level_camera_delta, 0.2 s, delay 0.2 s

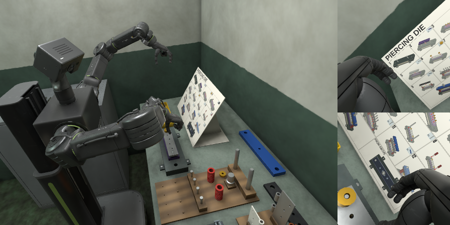R -25 584 746, 2 100 -2, 86 -1 51, 36, tips 12 15 105, 20 63 106, 6 64 105, -8 34 54, -18 34 48. L -62 346 1080, 0 100 0, -98 0 -19, 65, tips 13 0 104, 20 -78 105, 5 -78 105, -8 -34 56, -18 -33 50. Base. Camera 680, -5 54 84, 100 9 0

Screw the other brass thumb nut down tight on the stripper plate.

R582497411495468493500t500499500i500500500m500500500r500500502l501499502 L500500500500500500501t500501500i500499500m500500500r500500499l500500499 B500500500
